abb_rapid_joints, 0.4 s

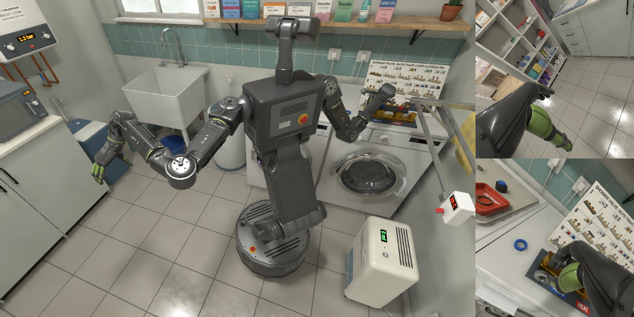R joints -15 28 88 99 43 -87 -29, 126 -700 932, 9 -6 -99, 75 -65 11, 16, tips 15 32 124, 24 62 125, 6 63 125, -10 40 66, -21 39 59. L joints 100 134 -82 111 52 -98 72, 75 697 1084, 0 -1 -100, 24 -97 1, 96, tips 15 12 123, 21 -106 124, 4 -106 125, -13 -107 122, -28 -104 102. Torso joints 471. Base. Camera -689 468 1700, 68 -25 -68, -39 -92 -5
T_ROB_R: MoveAbsJ [-14.7,27.6,87.8,98.6,43.2,-87.4,-28.6], vmax, fine, tool0;
T_ROB_R: g_MoveTo 15.7;
T_ROB_R: Set_thumb [15.3,31.7,124.4];
T_ROB_R: Set_index [23.6,62.2,125.1];
T_ROB_R: Set_middle [6.2,62.6,125.3];
T_ROB_R: Set_ring [-9.7,40.2,65.6];
T_ROB_R: Set_little [-21.3,38.9,59.2];
T_ROB_L: MoveAbsJ [100.1,133.6,-82.0,110.5,52.4,-97.7,72.2], vmax, fine, tool0;
T_ROB_L: g_MoveTo 96.0;
T_ROB_L: Set_thumb [15.0,12.0,123.1];
T_ROB_L: Set_index [21.1,-105.7,124.2];
T_ROB_L: Set_middle [4.0,-106.2,125.3];
T_ROB_L: Set_ring [-12.6,-106.9,121.5];
T_ROB_L: Set_little [-28.1,-104.4,102.2];
Set_torso [471.4];
Set_base [0.0,0.0,0.0];

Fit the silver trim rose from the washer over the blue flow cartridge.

T_ROB_R: MoveAbsJ [-14.8,27.1,87.8,98.1,43.3,-86.7,-29.3], vmax, fine, tool0;
T_ROB_R: g_MoveTo 16.2;
T_ROB_R: Set_thumb [15.4,31.1,124.6];
T_ROB_R: Set_index [23.4,61.7,125.1];
T_ROB_R: Set_middle [6.2,62.9,125.5];
T_ROB_R: Set_ring [-9.7,40.3,65.8];
T_ROB_R: Set_little [-21.0,39.0,59.4];
Set_base [-0.2,0.0,0.0];
